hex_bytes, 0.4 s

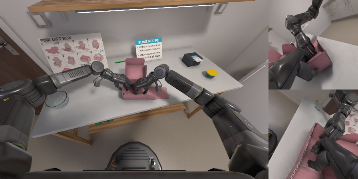R 45 515 373, 1 100 1, -100 1 10, 30, tips 15 22 124, 21 66 124, 4 69 125, -13 73 122, -27 74 110. L -66 493 388, 23 97 -1, -97 23 4, 21, tips 17 -30 122, 21 -64 123, 4 -67 124, -12 -69 122, -28 -71 109. Base. Head 0 48. Camera 1332, 0 79 62, 100 0 0

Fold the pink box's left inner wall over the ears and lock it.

7C180775180F7EC807A798008008008008008008008008008008008008008008007E37FA8137FE8087FEDF57F98518257FE7DE8188007FC80C8008008008008008008017FF7FD800800
